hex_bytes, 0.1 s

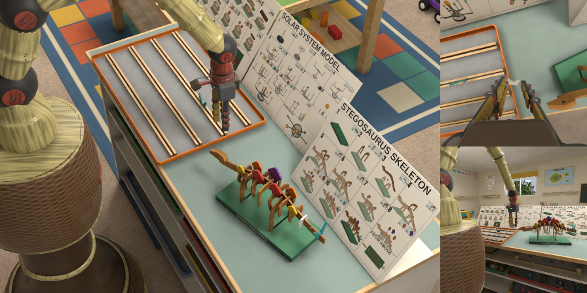R -3 1348 1339, 0 100 1, 31 1 -95, 35. Camera 1466, -1 74 67, 100 1 0

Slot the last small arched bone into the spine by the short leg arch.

7F88A77A18097F98E7D19
